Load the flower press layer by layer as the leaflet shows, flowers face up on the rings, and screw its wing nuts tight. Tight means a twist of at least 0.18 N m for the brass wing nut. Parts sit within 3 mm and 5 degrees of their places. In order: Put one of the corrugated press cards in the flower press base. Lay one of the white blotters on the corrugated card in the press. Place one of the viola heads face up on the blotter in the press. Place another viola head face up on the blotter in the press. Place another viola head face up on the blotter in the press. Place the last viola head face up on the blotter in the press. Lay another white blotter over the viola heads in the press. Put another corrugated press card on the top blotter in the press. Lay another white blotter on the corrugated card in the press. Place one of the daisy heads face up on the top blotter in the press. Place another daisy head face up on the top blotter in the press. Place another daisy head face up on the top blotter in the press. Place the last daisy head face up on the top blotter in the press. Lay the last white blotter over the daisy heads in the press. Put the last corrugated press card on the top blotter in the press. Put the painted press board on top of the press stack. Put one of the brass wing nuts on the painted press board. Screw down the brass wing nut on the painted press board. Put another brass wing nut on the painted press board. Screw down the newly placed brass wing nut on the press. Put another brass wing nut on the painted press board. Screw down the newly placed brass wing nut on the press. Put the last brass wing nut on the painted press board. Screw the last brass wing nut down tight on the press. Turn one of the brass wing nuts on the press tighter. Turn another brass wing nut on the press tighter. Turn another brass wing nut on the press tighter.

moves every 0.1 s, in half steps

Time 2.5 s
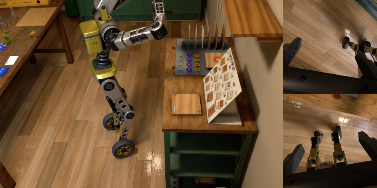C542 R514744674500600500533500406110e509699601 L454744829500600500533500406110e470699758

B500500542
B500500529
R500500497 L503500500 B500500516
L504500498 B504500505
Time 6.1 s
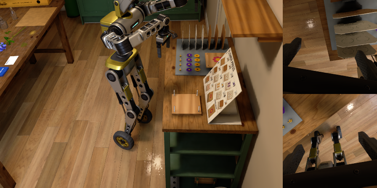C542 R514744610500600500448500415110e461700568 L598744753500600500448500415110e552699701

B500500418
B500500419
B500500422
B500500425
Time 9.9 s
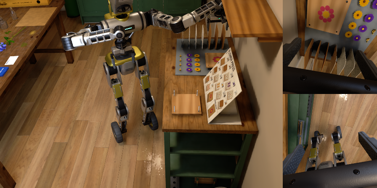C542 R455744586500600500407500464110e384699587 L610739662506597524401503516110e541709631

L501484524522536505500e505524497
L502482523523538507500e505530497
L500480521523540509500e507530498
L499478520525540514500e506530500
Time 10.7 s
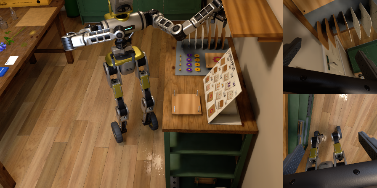C542 R455744586500600500407500464110e384700587 L609730671513584552429471565110e542722630

L492472506532542524500e503538503
L489472504535542527500e503540503
L489472501535542530500e502542504
L488470498537542534500e505540507
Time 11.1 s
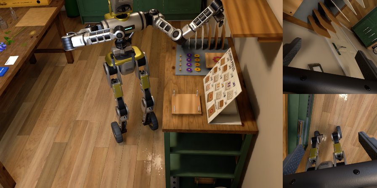C542 R455744586500600500407500464110e384700587 L607724671517572567461442571110e543731631

L487468497541540535500e502542507
L487458500552534534500e508552515
L489436509572520527500e524566531
L494406519591498504500e543578555
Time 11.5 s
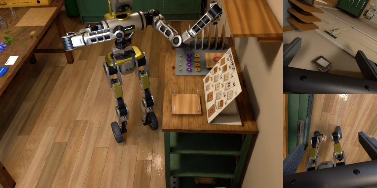C542 R455744586500600500407500464110e384699587 L604714672520544587494412546110e545742635

L497380510607482473500e559578576
L488370480616478449500e564572594
L479382435622482443500e561562607
L469412388626488444500e558548614
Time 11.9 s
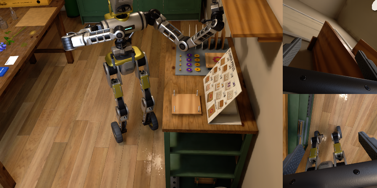C542 R455744586500600500407500464110e384699587 L602691670509471595470408475110e558757653

L468454352631494448500e551536619
L470496338631502451500e546520623
L472526348627512453500e544500621
L475540369620524460500e539482617
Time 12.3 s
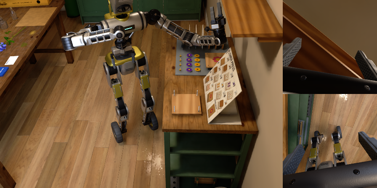C542 R455744586500600500407500464110e384699587 L595685634479405521446493416110e568762679

L477550388617530471500e536466612
L478564400615532482500e530450607
L475586408614526489500e525436600
L451608425601512473500e521428581
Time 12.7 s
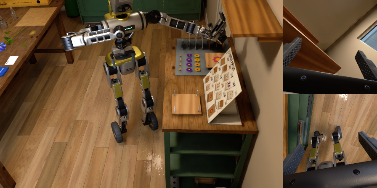C542 R455744586500600500407500464110e384699587 L590700612462423449435561456110e574752701

L410614455567502436500e514434554
L380604493522506403500e509452526
L376596523486516386500e508470506
L389590542465526384500e506478500
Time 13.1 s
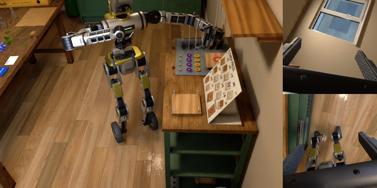C542 R455744586500600500407500464110e384700587 L567723608427473437487596475110e576742708

L412582548456534392500e505478497
L437572549452536405500e505476497
L458560546450538413500e504474501
L477550543449538420500e504472501
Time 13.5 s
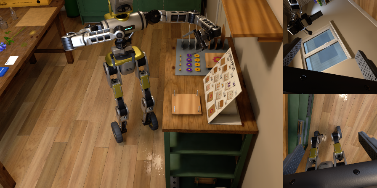C542 R455744586500600500407500464110e384699587 L553739618410518459541569441110e577736708

L489542541451538427500e502476507
L497536537453540434500e502476507
L506532536455542438500e501478508
L513528534457544443500e501474514
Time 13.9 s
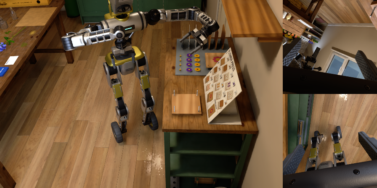C542 R455744586500600500407500464110e384700587 L552748627418551473542520411110e578731710

L520528535462546446500
L523526535465546449500
L526524535469546453500
L528520535474546457500
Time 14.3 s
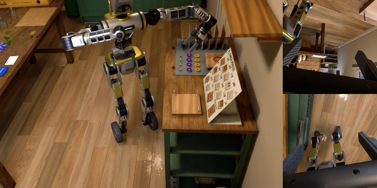C542 R455744586500600500407500464110e384699587 L557754634435574481509484402110e577727714

L531516532478546458500
L531514532480546459500
L532512533483544465500
L532510530486544467500
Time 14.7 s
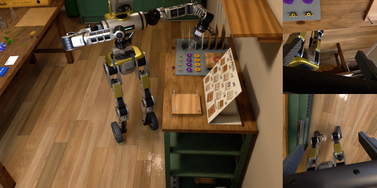C542 R455744586500600500407500464110e384699587 L562756640452587487474472408110e576723718

L532508527490542468500
Re498500499 L532506527492540469500e496498515
L529504527494538474500
L529502527495538475500
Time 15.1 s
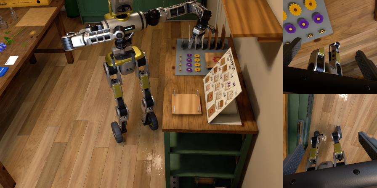C542 R455744586500600500407500464110e384700587 L569758646469595492442475422110e575722721

L526502525498534477500
L524502521498530480500
L523502519500528482500e497502513
L519500518500526484500e498502512
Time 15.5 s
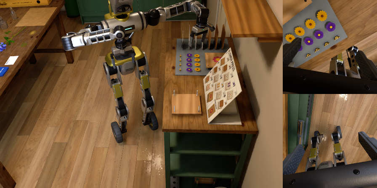C542 R455744586500600500407500464110e384700587 L575759652486599497419487442110e574721724

L517498517500522487500e499504510
L517498514500520487500
L514500512502518488500
L512500510502514491500
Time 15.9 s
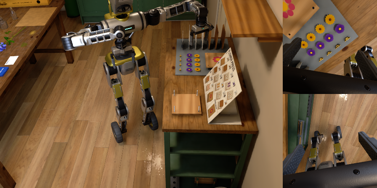C542 R455744586500600500407500464110e384699587 L579758655495600499410495456110e573722725

L508498509501512493500
L506498508501510493500
L506500505501508496500
L505500504501504498500
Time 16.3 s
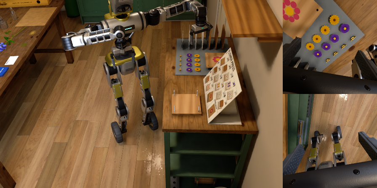C542 R455744586500600500407500464110e384699587 L580758657500600500407500463110e572721727

L502500501501502498500
hold
L500500500
hold
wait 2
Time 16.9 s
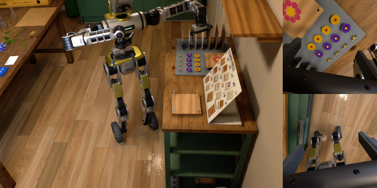C542 R455744586500600500407500464110e384699587 L581758657500600500407500464110e572721727

L498500499499498502500
L495500496497494503500
L491502492495492506500
L486502488491488508500
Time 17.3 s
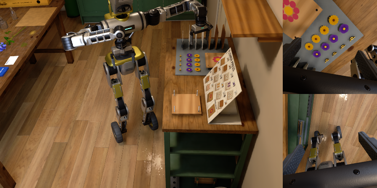C542 R455744586500600500407500464110e384699587 L580758656498600498408497461110e572721727

L480500486489484509500
L477500483490482512500
L473498480489478517500
L468496478485474521500
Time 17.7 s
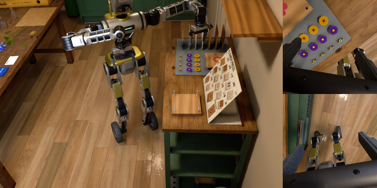C542 R455744586500600500407500464110e384699587 L576758653491599491414488451110e572721728

L464494475485468524500
L462490470485464527500
L462486468486460532500
L460478466486456538500
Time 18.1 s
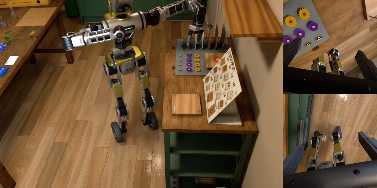C542 R455744586500600500407500464110e384699587 L567756646475593474437464432110e570720731

L457472464486454541500
L459466462487450546500e487484518
L461460462490446552500
L466452460492442559500
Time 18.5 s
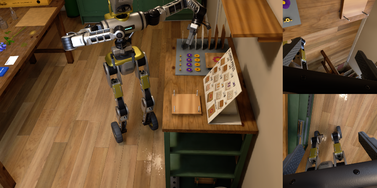C542 R455744586500600500407500464110e384699587 L558749638459578453482443420110e568718734

L472444458494440563500
L481438458496438570500e486484517
L490434460498438577500e484482518
L501432462501438582500e484482518
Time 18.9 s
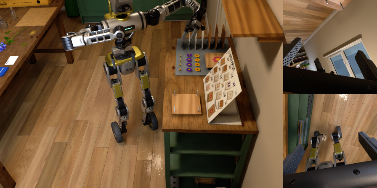C542 R455744586500600500407500464110e384699587 L554736629452553430548449429110e565715738

L514428465503436586500e483480517
L527430468503436592500
L542434472502438599500
L556440477501438603500
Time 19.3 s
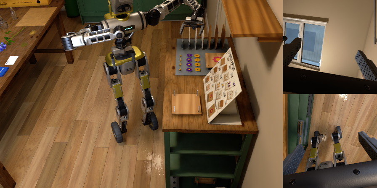C542 R455744586500600500407500464110e384699587 L559721622465524410593502464110e561712742

L568448484502438606500
L579458494499440609500
L587470503496438612500
L593486514494438613500
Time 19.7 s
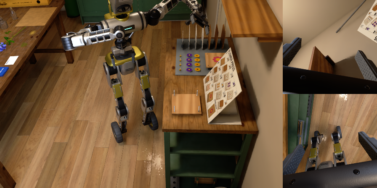C542 R455744586500600500407500464110e384699587 L576712621498507400567574504110e557706745

L594500525489438612500
L595514536486434612500
L595528552482430611500e477472509
L598534570476424608500e477474509
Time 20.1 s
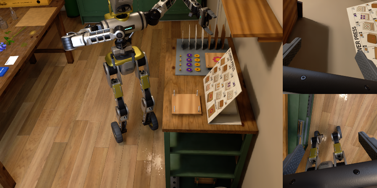C542 R455744586500600500407500464110e384699587 L597714629539513409485599508110e553701747

L602530587473422597500e478482510
L596526597473424585500e480486512
L579526601472428576500e481492513
L559530600473432572500e482494511
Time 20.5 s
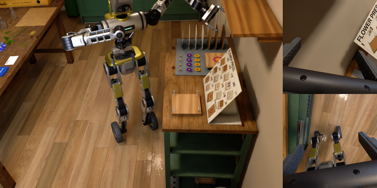C542 R455744586500600500407500464110e384699587 L616720649569533436434566463110e548698750

L538536600472434570500e482498511
L524538607469430573500e480500514
L516534621465422572500e480512520
L508528627461416564500e482528524
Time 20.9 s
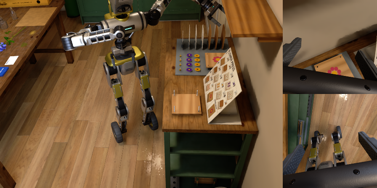C542 R455744586500600500407500464110e384699587 L622728673571560463444515418110e544699753

L499526625462416557500e484538525
L487532617466420555500e486540522
L476536608469422552500e486536520
L471540599473424548500e489536517
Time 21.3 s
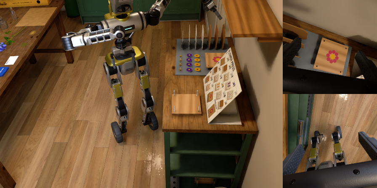C542 R455744586500600500407500464110e384699587 L620735698557581484504478403110e540707758

L470542588477426543500e492532512
L469542576482430540500e495528509
L469538568486436535500e498524506
L467534561488440532500e495520506
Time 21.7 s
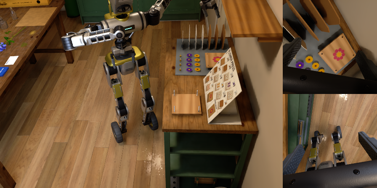C542 R455744586500600500407500464110e384699587 L613743714539592494553472420110e538714761

L466532555491444529500e496520505
L466528547494450526500e496522505
L466524540495454525500e496522505
L469522534496458523500e497518503
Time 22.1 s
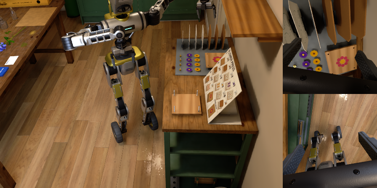C542 R455744586500600500407500464110e384699587 L605750726518598499587484454110e537718762

L471518528498464521500e499512502
L475514523499470520500e499512502
L478512520500474516500e499510502
L481510516500478513500e499508502
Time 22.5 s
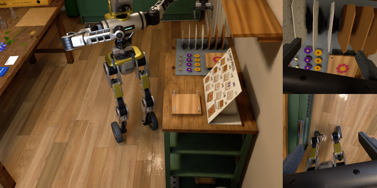C542 R455744586500600500407500464110e384699587 L599753731503600500597497477110e536721762

L484508513499482510500e500506500
L488506508501488508500e500506500
L493502505502494504500
hold
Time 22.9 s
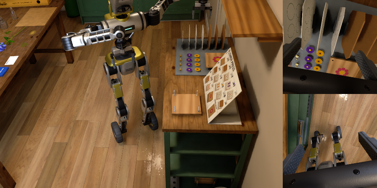C542 R455744586500600500407500464110e384700587 L597754733497600500599503486110e536722762

hold
R474512499 L513504498499524502460e503472497
R448524500 L527508496499552502460e509456492
R423532501 L536510494497572500460e523468485
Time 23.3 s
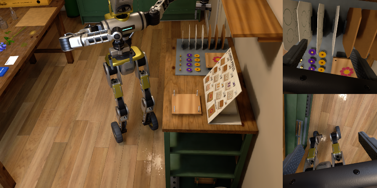C542 R451746586500600500407500464110e378701588 L599755733496600500597504475087e537717762

R412536502 L542512494496584499480e530492483
R409538502 L545512493497590500500e532490480
R409540502 L546512495498590499500e531486479
R409542499 L545512493498590499500
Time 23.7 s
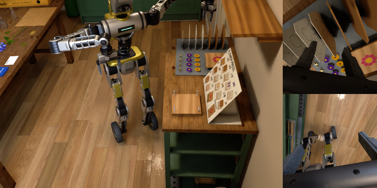C542 R430755586500600500407500464110e359709595 L609758732497600500557502418052e544714757

R411542500 L546512492497590500500
R412542502 L545512493497592500500
R412546502 L545514493498592499500
R415552501 L545512493498590499500
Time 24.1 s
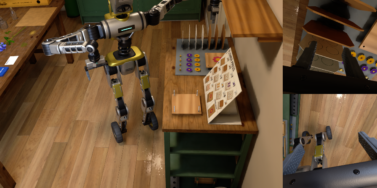C542 R411764586500600500407500464110e343718609 L619761730497600500492500400052e552716752

R421558501 L545512493497590500500
R439570501 L546514495497590500500
R459580499 L546514495498590499500
R480576499 L546512492498590499500
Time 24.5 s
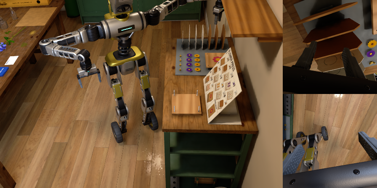C542 R397779586500600500407500464110e335724621 L629764729497600500432498427052e560717744

R494560500 L546512492497592500500
R500534500 L546512495497592500500
L544512495497588497500
L538510495498574499500
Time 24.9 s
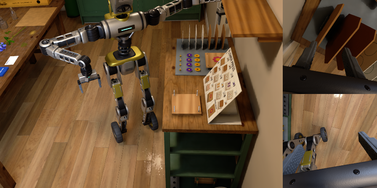C542 R397788586500600500407500464110e335725622 L638766728497600500401497485052e569719733

L529508496498558499500
L517506496500534500500
hold
L502498501
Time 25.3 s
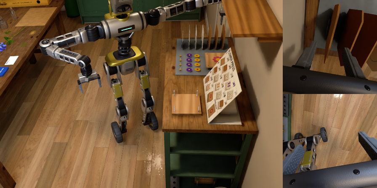C542 R397788586500600500407500464110e335725622 L642767727496600500401496513052e573721726

hold
hold
L497520497498500499468
L494540498
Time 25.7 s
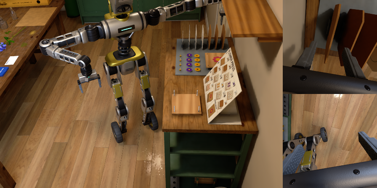C542 R397788586500600500407500464110e335725622 L642769727497600500401497513052e572721727

L494546500500500500500
L498540499
L498524499
hold
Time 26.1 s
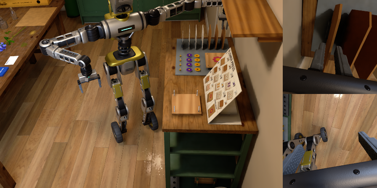C542 R397788586500600500407500464110e335725622 L642777727497600500401497513020e571721729

hold
L500500500
L500500500500500500480
hold
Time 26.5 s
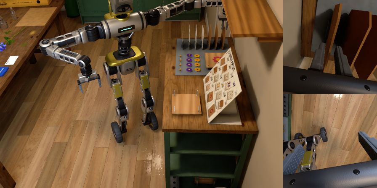C542 R397788586500600500407500464110e335725622 L641777727497600500401497513013e571721730

L500500500
hold
hold
hold
L500468500
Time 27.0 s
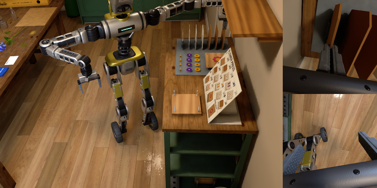C542 R397788586500600500407500464110e335725622 L641777727497600500401497513003e571721730

L500436494
L494428466
L490440434
L488464409
